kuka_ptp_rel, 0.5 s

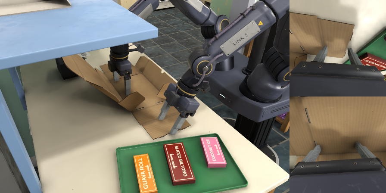R joints -11 54 9 64 -29 70 24, 592 -82 15, 1 0 -100, -8 100 0, 109. L joints -9 27 -9 107 -32 24 29, 534 209 20, 42 -4 -91, -6 100 -7, 64. Torso joints 368. Base. Camera 830 719 542, -32 -75 -58, -92 40 -1

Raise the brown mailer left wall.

R: PTP_REL {A1 0.01, A2 0.38, A3 -0.05, A4 -0.17, A5 -0.01, A6 -0.16, A7 0.02}
R: GRIP(110.0)
L: PTP_REL {A1 -2.03, A2 1.22, A3 -0.87, A4 -0.05, A5 -0.71, A6 -0.72, A7 2.05}
L: GRIP(62.7)
